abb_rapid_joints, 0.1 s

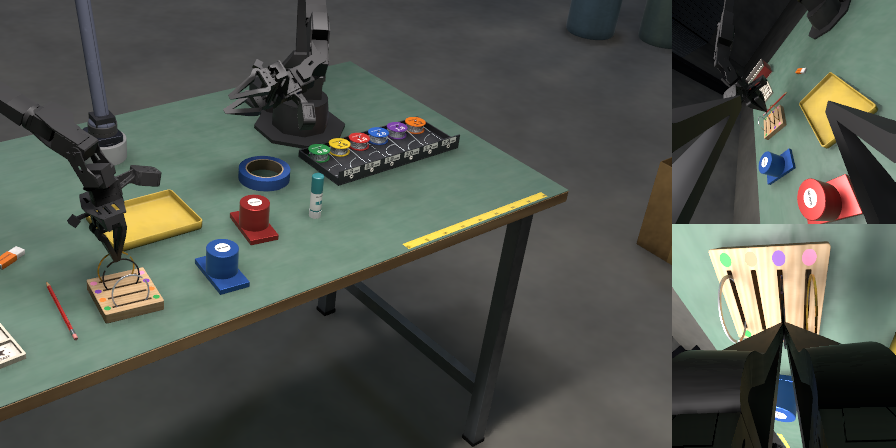R joints 37 23 87 -1 53 -49, 473 -165 78, 24 16 -96, -97 8 -23, 1. L joints 27 -12 134 92 60 9, 287 160 225, 1 -97 -24, -62 18 -77, 66. Camera 1845 -703 1089, -68 50 -54, 55 83 8
T_ROB_R: MoveAbsJ [36.8,23.4,87.3,-0.9,52.6,-49.4], vmax, fine, tool0;
T_ROB_R: g_MoveTo 0.8;
T_ROB_L: MoveAbsJ [26.6,-11.9,133.9,92.2,59.5,8.6], vmax, fine, tool0;
T_ROB_L: g_MoveTo 66.0;

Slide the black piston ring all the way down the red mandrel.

T_ROB_R: MoveAbsJ [36.8,23.4,87.0,-0.9,53.5,-49.4], vmax, fine, tool0;
T_ROB_R: g_MoveTo 0.0;
T_ROB_L: g_MoveTo 65.9;
